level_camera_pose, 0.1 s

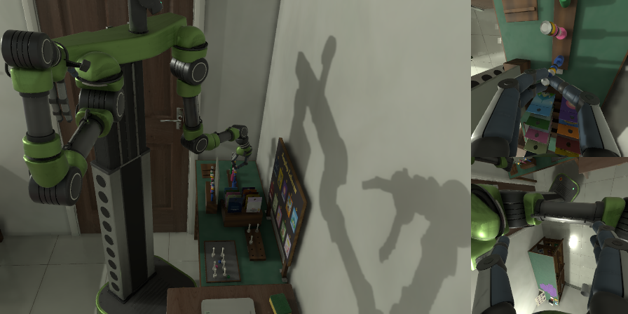R -393 462 908, 1 90 43, 8 42 -90, 126, tips 0 -75 146, 12 74 147, -12 74 147. L 129 1276 1775, -25 97 0, 97 25 4, 1, tips 0 8 145, 12 -10 146, -12 -10 146. Base. Camera 2165, 5 56 82, 100 -9 0
R402616477501590543508542410126t500500500i500500500m500500500 L532819694475597500597525504001t500500500i500500500m500500500 B500500500

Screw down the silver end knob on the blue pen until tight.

L532819693480597515579525443000t500492497i500505498m500505498
